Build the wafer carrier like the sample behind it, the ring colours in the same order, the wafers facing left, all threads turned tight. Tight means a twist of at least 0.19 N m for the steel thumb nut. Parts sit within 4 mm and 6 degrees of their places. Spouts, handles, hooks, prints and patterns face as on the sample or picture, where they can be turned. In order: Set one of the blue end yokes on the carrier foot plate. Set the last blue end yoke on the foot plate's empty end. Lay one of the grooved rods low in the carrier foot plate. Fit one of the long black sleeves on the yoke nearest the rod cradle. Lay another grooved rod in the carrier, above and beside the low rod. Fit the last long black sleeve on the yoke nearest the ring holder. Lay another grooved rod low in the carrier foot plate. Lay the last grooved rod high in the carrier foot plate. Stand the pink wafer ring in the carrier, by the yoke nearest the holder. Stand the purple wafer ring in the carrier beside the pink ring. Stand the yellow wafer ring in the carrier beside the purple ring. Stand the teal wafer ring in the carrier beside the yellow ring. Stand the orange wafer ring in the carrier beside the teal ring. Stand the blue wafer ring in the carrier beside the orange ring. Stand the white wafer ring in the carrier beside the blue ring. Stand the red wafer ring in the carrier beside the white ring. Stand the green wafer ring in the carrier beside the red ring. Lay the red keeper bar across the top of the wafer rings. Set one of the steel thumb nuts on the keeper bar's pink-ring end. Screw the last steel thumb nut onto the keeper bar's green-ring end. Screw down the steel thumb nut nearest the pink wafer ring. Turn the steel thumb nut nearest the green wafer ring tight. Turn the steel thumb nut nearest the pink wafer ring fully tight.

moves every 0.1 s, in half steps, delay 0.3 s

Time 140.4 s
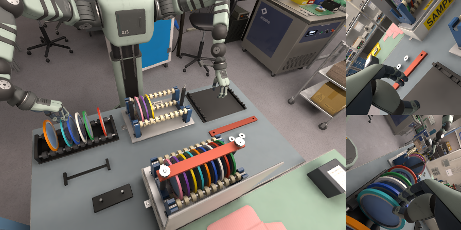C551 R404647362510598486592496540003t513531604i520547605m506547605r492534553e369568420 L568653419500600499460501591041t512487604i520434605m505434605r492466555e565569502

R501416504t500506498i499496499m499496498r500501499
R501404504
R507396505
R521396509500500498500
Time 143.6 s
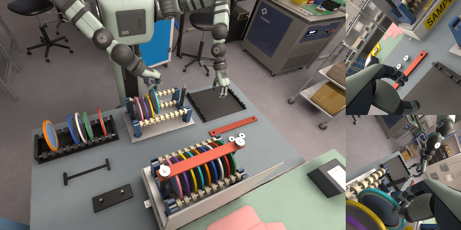C551 R490632398511598487591495542003t512531605i520547605m505547605r492535550e408552422 L569653419500600499460501591041t512487604i520434605m505434605r492466555e565569502

R496510501496498501500
R498514502
R498520502
R498524502
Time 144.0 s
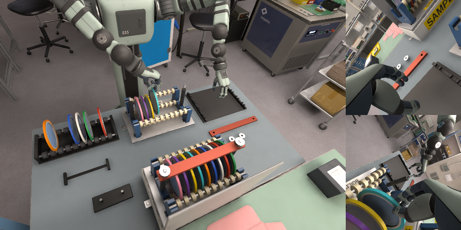C551 R490634398512598486591495542003t512531605i520547605m505547605r492535550e408552422 L569653419500600499459501591041t512487604i520434605m505434605r492466555e565569502

R498526502
R497526504
R498522502
R498518502
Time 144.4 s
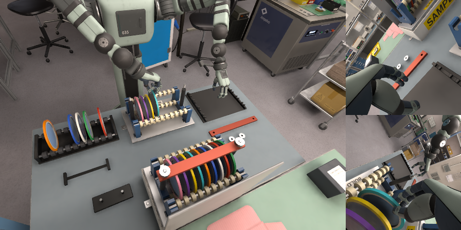C551 R490638398511598485590496543003t512531605i520547605m505547605r492535550e410554420 L569653419500600499460501591041t512487604i520434605m505434605r492466555e565569502

hold
hold
hold
R496500501t500503499i500498499m500499499
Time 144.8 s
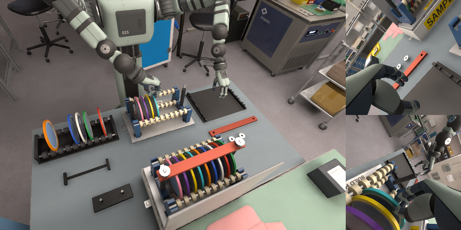C551 R490643398511598485590496543003t512531605i520547605m505547605r492535550e411556419 L569653419500600499460501591041t512487604i520434605m505434605r492466555e565569502

Rt500501500i500499500m500499500
R498500502t500499500i500501500m500501500
R498498502500502500500i500501500m500501500
R492486499500506500500t500499500i500502500m500502500
R483472495500514500500t500499500
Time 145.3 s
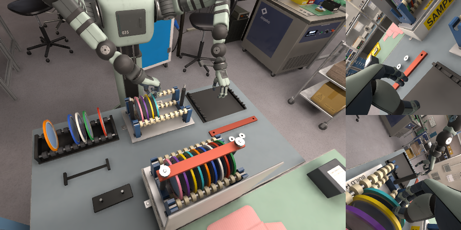C551 R490643398511598485590496543005t512530605i520547606m505547605r492535550e411556419 L569653419500600499460501591041t512487604i520434605m505434605r492466555e565569502

R465462493502530500500t500497500i500503500m500503500
R445460489502546500500i500503500r500500502
R430464483504560501500r500499503
R422468480504568501500r500499504
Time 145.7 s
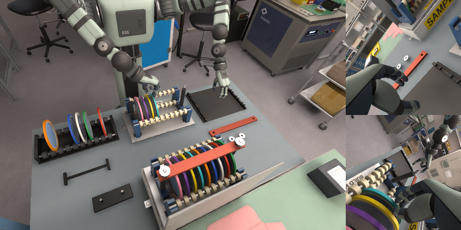C551 R486639397509598484595496532008t512528605i520549605m505549605r492535550e407552421 L569653419500600499460501591041t512487604i520434605m505434605r492466555e565569502

R420470480504570501500t501500500
R420470480504572499500r500500502
R422474478504572499500e462476539
R423480476504570499500
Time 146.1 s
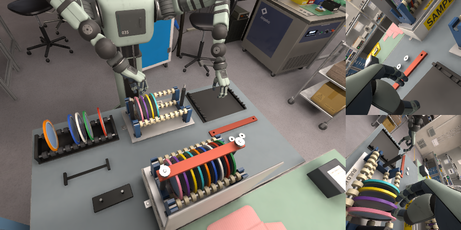C551 R471632392501599485599497484012t512527605i520552606m505551605r492534554e394544430 L568653419500600499460501591041t512487604i520434605m505434605r492466555e565569502

R421488472502570498500
R420496465502570498500
R423504464503570496500
R423506462503572496500
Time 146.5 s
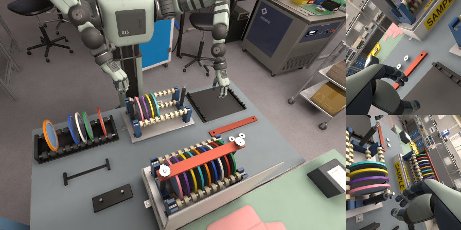C551 R452627386495599489573496432012t513527605i520552606m505551605r492534555e388539438 L568653419500600499460501591041t512487604i520434605m505434605r492466555e565569502

R421508463503572496500
R421508463501570496500
R421510463501570496500
R421512461501570496500
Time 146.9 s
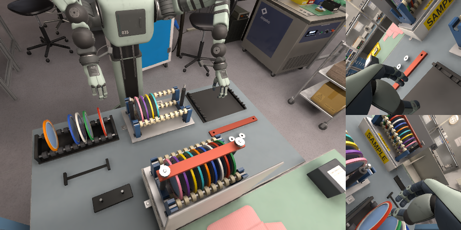C551 R438629378493600494535497406012t513527605i520552606m505551605r492534555e390537440 L569653419500600499459501591041t512487604i520434605m505434605r492466555e565569502

R423514462501572496500
R423516464501572496500
R425518464499570496500
R423520464497570495500
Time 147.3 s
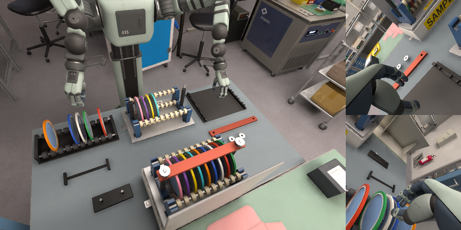C551 R421632370495600499483498402012t513527605i520552606m505551605r492534555e396539436 L569653419500600499460501591041t512487604i520434605m505434605r492466555e565569502

R423520464496570497500
R425520464498570498500
R430524467498566498500
R438526472496558497500
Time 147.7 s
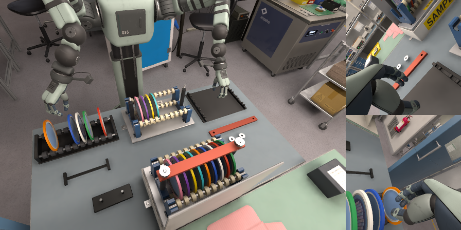C551 R405636361497600500436498423012t513527605i520552606m505551605r492534555e401544428 L569653419500600499460501591041t512487604i520434605m505434605r492466555e565569502

R452524480496542499500
R469522489498526500500
R484512498500512500500
R496504501500504500500
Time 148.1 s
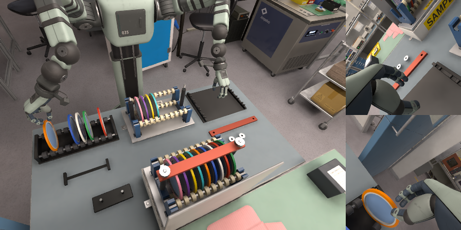C551 R392642354498600499409498459012t513527605i520552606m505551605r492534555e404554420 L568653419500600499460501591041t512487604i520434605m505434605r492466555e565569502

hold
hold
hold
hold
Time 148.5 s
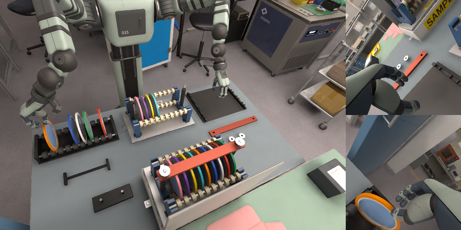C551 R391643354499600499407498462012t513527605i520552606m505551605r492534555e405556418 L568653419500600499459501591041t512487604i520434605m505434605r492466555e565569502

R498504502
R500510502
R500516502
R500516502
R500514502
